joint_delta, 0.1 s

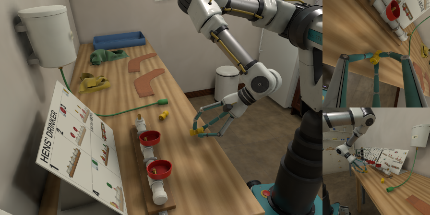R joints 116 0 -121 131 -119 92 31, 429 -33 50, 67 -19 -72, 11 -93 34, 23, tips 0 -18 198, 14 8 198, -16 10 198. Torso joints 272. Base. Camera 573 650 587, -1 -85 -53, -100 5 -6

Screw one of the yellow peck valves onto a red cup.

R512527519499511494509485t500507498i495496498m508490496 B500500500
